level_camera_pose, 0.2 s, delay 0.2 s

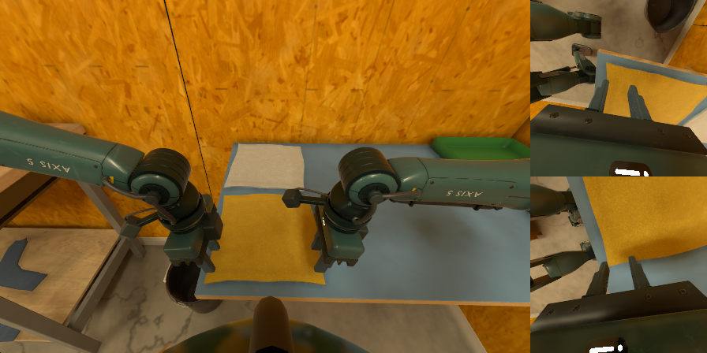R 107 384 208, -13 99 0, 4 0 100, 35. L -107 386 209, 14 99 0, 3 0 100, 35. Base. Camera 1247, 0 65 76, 100 0 0
R527596302487599500504500600035 L473596302514599500503500600035 B500500500

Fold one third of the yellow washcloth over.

R526597302487599500503500600035 L473597302514599500502500600035
